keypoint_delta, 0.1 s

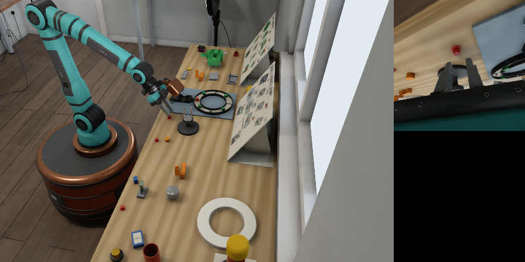R -135 986 1289, 52 83 -22, 40 0 92, 26. Camera 1029, 0 65 76, 100 0 0

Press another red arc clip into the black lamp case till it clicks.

R500501500497500494501500502
